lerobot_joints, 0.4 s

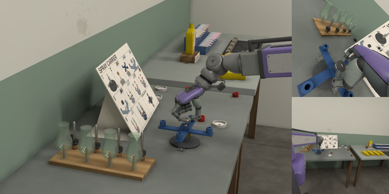R joints 37 77 47 32 -54 -60, 570 -274 83, 0 0 -100, 99 17 0, 11, tips 18 25 104, 18 70 105, 7 32 73, -8 29 66, -17 31 59. Torso joints 701. Base. Camera 802 1278 720, -5 -94 -33, -100 5 2
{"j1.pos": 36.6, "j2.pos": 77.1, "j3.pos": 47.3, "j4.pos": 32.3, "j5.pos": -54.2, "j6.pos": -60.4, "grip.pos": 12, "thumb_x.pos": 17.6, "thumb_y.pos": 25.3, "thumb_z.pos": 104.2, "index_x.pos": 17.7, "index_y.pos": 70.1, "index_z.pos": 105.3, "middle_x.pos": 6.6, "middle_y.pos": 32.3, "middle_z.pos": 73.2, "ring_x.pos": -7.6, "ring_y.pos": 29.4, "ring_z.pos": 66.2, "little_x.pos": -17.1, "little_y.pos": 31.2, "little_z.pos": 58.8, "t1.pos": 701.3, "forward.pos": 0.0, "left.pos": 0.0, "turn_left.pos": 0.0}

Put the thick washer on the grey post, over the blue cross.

{"j1.pos": 36.6, "j2.pos": 75.5, "j3.pos": 50.5, "j4.pos": 32.9, "j5.pos": -52.8, "j6.pos": -61.4, "grip.pos": 10, "thumb_x.pos": 17.6, "thumb_y.pos": 25.3, "thumb_z.pos": 104.2, "index_x.pos": 17.7, "index_y.pos": 70.1, "index_z.pos": 105.3, "middle_x.pos": 6.5, "middle_y.pos": 32.2, "middle_z.pos": 73.1, "ring_x.pos": -7.8, "ring_y.pos": 29.6, "ring_z.pos": 65.0, "little_x.pos": -16.6, "little_y.pos": 31.3, "little_z.pos": 59.5, "t1.pos": 701.4, "forward.pos": 0.0, "left.pos": 0.0, "turn_left.pos": 0.0}
